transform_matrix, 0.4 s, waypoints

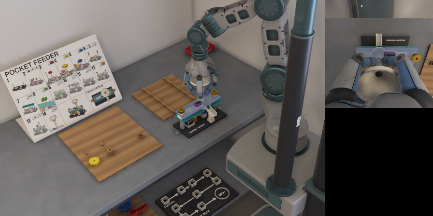R 452 32 124, 0 0 -100, 71 70 0, 24, tips 0 -20 158, 22 0 158, 0 22 158, -22 0 158. Base. Camera -590 934 1148, 65 -44 -62, -61 -79 -8
matrix: -0.703 0.711 -0.001 0.452 0.711 0.703 0.001 0.032 0.001 0.000 -1.000 0.124; gripper: 0.024; thumb: 0.000 -0.020 0.158; index: 0.022 0.000 0.158; middle: 0.000 0.022 0.158; ring: -0.022 0.000 0.158
base: 0.000 0.000 0.000

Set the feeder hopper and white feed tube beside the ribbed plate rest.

matrix: -0.696 0.718 0.005 0.452 0.718 0.696 0.001 0.032 -0.003 0.004 -1.000 0.124; gripper: 0.000; thumb: 0.000 -0.012 0.154; index: 0.009 0.000 0.153; middle: 0.000 0.009 0.153; ring: -0.009 0.000 0.153
